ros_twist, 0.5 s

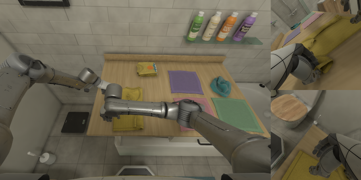R 440 147 933, 0 -38 -93, 0 93 -38, 36, tips 14 25 134, 25 77 135, 6 77 135, -11 77 131. L 638 204 875, 0 -2 -100, 1 100 -2, 7, tips 18 -43 131, 24 -65 133, 7 -67 134, -11 -66 132. Base. Head 0 52. Camera 132 35 1610, 61 -2 -79, 0 -100 2

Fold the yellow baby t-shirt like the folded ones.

right_twist: {linear: {x: 0.000, y: 0.000, z: 0.000}, angular: {x: 0.00, y: 0.00, z: 0.00}}
right_gripper: {position: 0.036}
right_thumb: {thumb_x: 0.000, thumb_y: 0.000, thumb_z: 0.000}
right_index: {index_x: 0.000, index_y: 0.000, index_z: 0.000}
right_middle: {middle_x: 0.000, middle_y: 0.000, middle_z: 0.000}
right_ring: {ring_x: 0.000, ring_y: 0.000, ring_z: 0.000}
left_twist: {linear: {x: 0.000, y: -0.009, z: 0.001}, angular: {x: 0.00, y: 0.00, z: 0.00}}
left_gripper: {position: 0.000}
left_thumb: {thumb_x: 0.001, thumb_y: -0.005, thumb_z: 0.001}
left_index: {index_x: 0.000, index_y: 0.006, index_z: 0.000}
left_middle: {middle_x: 0.000, middle_y: 0.003, middle_z: 0.000}
left_ring: {ring_x: 0.000, ring_y: 0.005, ring_z: 0.000}
cmd_vel: {linear: {x: 0.000, y: 0.000}, angular: {z: 0.000}}
head: {pan: 0.00, tilt: 0.00}
